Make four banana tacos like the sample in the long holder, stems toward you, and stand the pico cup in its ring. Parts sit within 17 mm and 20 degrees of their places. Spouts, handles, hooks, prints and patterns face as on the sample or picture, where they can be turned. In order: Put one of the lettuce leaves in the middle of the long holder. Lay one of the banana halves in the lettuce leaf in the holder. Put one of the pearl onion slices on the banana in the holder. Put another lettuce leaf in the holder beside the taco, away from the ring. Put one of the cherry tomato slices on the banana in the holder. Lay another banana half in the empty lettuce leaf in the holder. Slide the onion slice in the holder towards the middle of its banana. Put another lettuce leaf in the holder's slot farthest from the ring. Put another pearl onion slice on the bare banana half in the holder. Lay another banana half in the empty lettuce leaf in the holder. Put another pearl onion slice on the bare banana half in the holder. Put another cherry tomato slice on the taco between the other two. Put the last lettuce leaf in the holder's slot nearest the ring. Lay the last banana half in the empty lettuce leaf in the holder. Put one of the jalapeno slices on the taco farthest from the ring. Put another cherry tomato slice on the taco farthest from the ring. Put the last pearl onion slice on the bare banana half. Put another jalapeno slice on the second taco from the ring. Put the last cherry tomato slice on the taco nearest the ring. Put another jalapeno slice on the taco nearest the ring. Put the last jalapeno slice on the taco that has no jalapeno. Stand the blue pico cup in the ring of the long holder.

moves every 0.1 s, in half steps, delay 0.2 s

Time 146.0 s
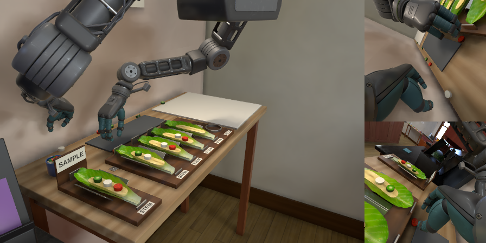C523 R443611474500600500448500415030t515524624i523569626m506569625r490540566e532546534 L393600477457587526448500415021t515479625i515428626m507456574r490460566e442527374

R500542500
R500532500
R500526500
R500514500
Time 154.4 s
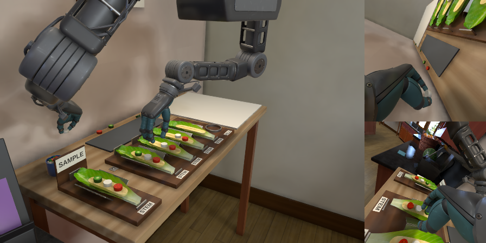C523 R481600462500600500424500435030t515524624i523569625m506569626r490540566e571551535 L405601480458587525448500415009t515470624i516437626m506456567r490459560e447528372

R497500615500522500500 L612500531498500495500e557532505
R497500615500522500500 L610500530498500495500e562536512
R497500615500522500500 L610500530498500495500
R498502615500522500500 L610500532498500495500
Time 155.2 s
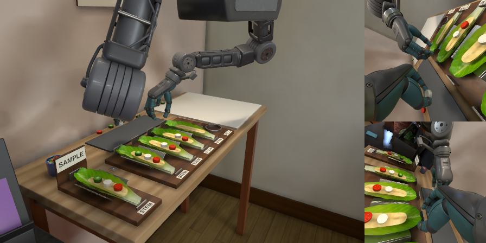C523 R480600510500600500408500461030t515524624i523569625m506569626r490540566e585539556 L450600492464591522448500415009t515470624i516437626m506456568r490459560e472542376

R497500615502522499500 L611500529498500495500
R497500615500522500500 L611500529498500495500
R497500615500522500500 L610500530496500495500
R498500615500522500500 L610500532
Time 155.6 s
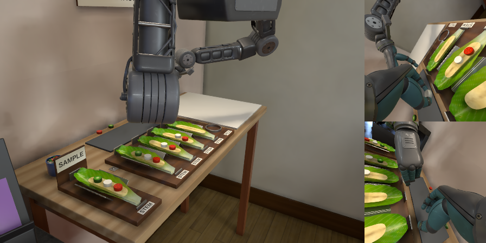C523 R480600534500600500403500476030t515524624i523569625m506569626r490540566e588532563 L474600498467592520448500415009t515470624i516437626m506456568r490459560e489545382

R498500615500520500500 L610500532498500495500e564502531
R498502615500520500500 L604498528e527506525
R495500616501522502500 L592498525e495510524
R495500616501522502500 L567500518e485510520
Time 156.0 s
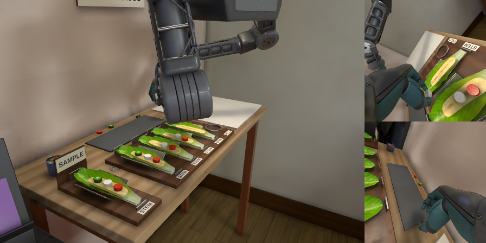C523 R480600558500600499400500491030t515524624i523569625m506569626r490540566e589527569 L497600505470594518448500414009t515470624i516437626m506456568r490459560e502546388

R498500615502522499500 L542500512e496506515
R497500615502520499500 L519500504
R495500612500518500500 L507500501
R496500609500512500500
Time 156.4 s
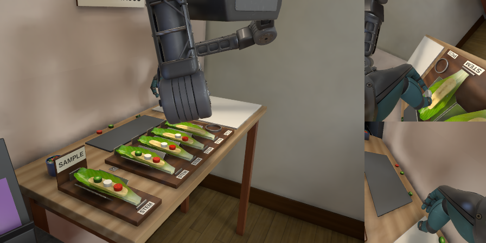C523 R479600582500600500400500507030t515524624i523569625m506569626r490540566e588524573 L509600508470594518448500414009t515470624i516437626m506456568r490459560e501547391

R497500597500508500500
R499500572
R500500544
R498500521
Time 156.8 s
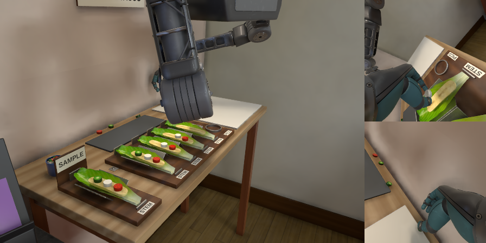C523 R478600603500600499401500515030t515524624i523569625m506569626r490540566e583522576 L510600508470594518448500415009t515470624i516437626m506456568r490459560e501547391

hold
hold
hold
hold
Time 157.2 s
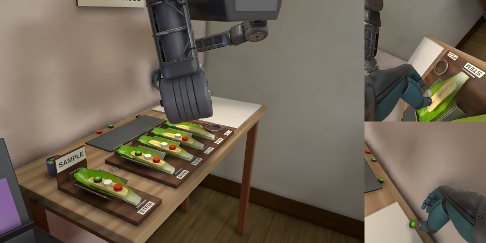C523 R478600607500600500401500515030t515524624i523569625m506569626r490540566e582522576 L510600508470594518448500415009t515470624i516437626m506456568r490459560e501547391

R502512499 L500512500
R504528500 L500524500
R504552498500502500500 L499534498
R504564500 L500534500
R504564498 L500532500
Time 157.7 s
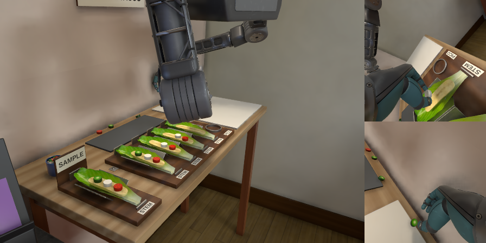C523 R479605607500600500401500515030t515524624i523569625m506569626r490540566e580524575 L510604508470594518448500415009t515470624i516437626m506456568r490459560e500548391

R503554501 L502524499t501496499i500504499
R500542500 L502516499t500499500i500502500
R500532500t500505500i500495500m500495500 Lt500501500i500499500
R500518500 L500502500t500503500i500497500
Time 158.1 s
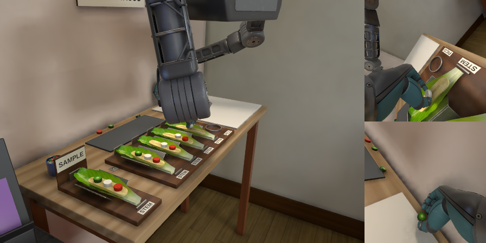C523 R479617607500600500401500516030t515524624i523569625m506569626r490540566e576528572 L510609508470594518448500415009t515470624i515436626m506456568r490459560e500548392

R501508502t500505500i500495500m500494500 Lt500505500i500495500
Rt499505500i500494500m500494500 Lt500509500i500491500m500500502r500501503
R501508497t498506500i500495500m500494500 Lt500506500i500494499r500501504
Ri500494500m500494500 L499494498t500503500m500499503r500501504
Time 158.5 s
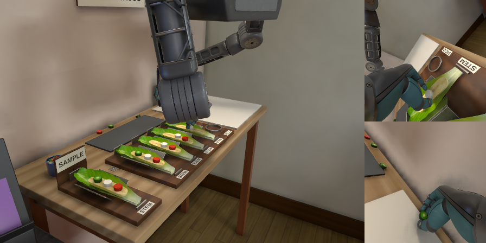C523 R479618607500600500401500516022t517526625i523563626m506562626r490540566e575529572 L510610508470594518448500415017t515475625i516431626m506456568r490459561e500548392

Rt498508500i500495500 L499488498m500500505r500500503
Rt499506498i500498499m500499499 L497480499i499500500r500500502
Rt499510497i500498499m500498498r500500498 L493472499m500501503
Rr500500497 L468462501
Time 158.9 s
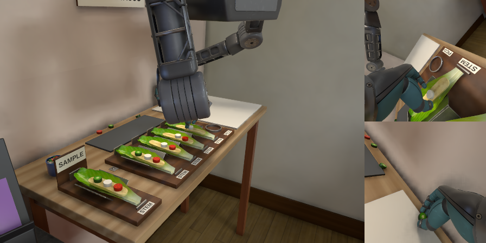C523 R479618607500600499401501516017t517526626i524558626m506558626r490540566e575529572 L510608508470594518448500415022t515479625i516428625m506456573r490460565e500548392

Rt499511498i499496499m500496499 L440458503
R498502496m500495499r500500497 L409470508
R501496497r500500497 L394488508
R501486497 L388500508
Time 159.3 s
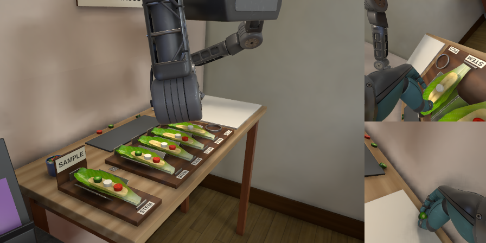C523 R479618607500600500401501516016t516528625i524559626m506558626r490540563e575529572 L499600509470594518448500415021t515479625i515428625m506457574r490460566e492549391

R500470500t501509498r500501498 L386500509e426504511
R501444497 L386500509e429500512
R501424488 L388502508
R504426459500496500500 L388502508
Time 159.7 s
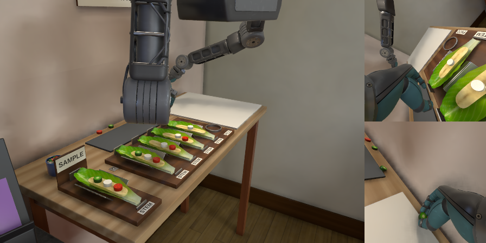C523 R479612607500600500401500516015t516528625i523559626m506558626r490541560e578527573 L475600511471594518448500415021t515479625i515428625m506457574r490460566e477550393

R507442427500492500500 L388500508
R510468404500484500500 L388500508
R510488395500478500500 L388502508
R510498390498472501500 L386500509e442484522
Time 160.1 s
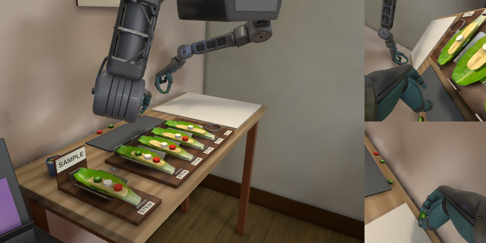C523 R481600594500600501400500510015t516528625i523559626m506558626r490541560e587522575 L452600513470594518448500415021t515479625i515428625m506457574r490460566e461548396

R510500389498470501500 L388500508e447484524
R512502390499470498500t502509498r500500499 L396500507e451484524
R510502390499470498500 L407500506e456486524
R510500389500470500500 L430500505e470490520
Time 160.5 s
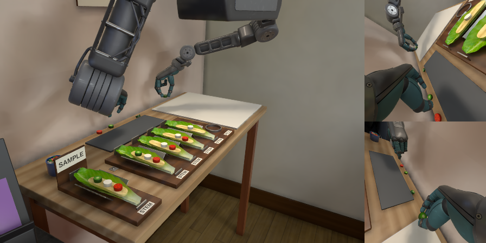C523 R483600571500600500401500490015t516528625i523559626m506558626r490541560e591522573 L429600515470594518448500415021t515479625i515428625m506457574r490460566e450544400

R510500390500470500500 L458502503
R512500390500470500500 L483502501
R512500390498470501500
R510500390498470501500
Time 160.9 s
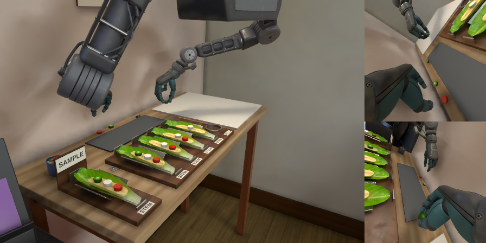C523 R485600548500600501405500468015t517528625i523559626m506558626r490541559e591524570 L419600515471594518448500414021t515479625i515428625m506457574r490460566e445543403

R509500393500470500500
R510500390499470498500 L500500500
R510500390499470498500
R510500390500472500500
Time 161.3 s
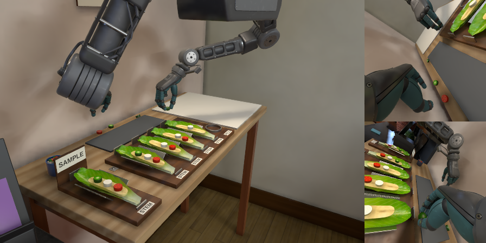C523 R487600526500600500414500449015t517528625i523559626m506558626r490541559e589529567 L419600516470594518448500414021t515479625i515428625m506457574r490460566e445543403

R509500391500472500500
R509500397500478500500
R509498411500486500500
R508500433
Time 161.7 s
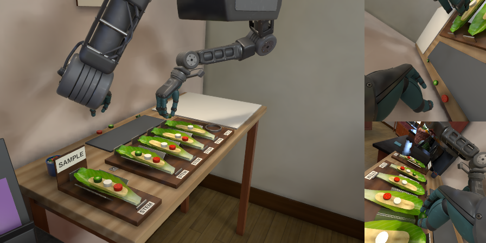C523 R488600503500600501425500433015t517528625i523559626m506558626r490541559e584536560 L419600515470594518448500414021t515479625i515428625m506457574r490460566e445543403

R505500458497498499500
R501500482 L500500500
R500500496500498500500
hold
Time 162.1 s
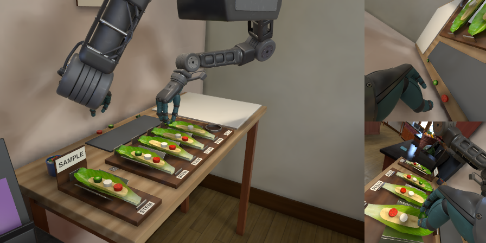C523 R489600493500600500427500431015t517528625i523559626m506558626r490541559e582540556 L419600515470594518448500414021t515479625i515428625m506457574r490460566e445543403

hold
hold
L500514500
L498532501
L497556499
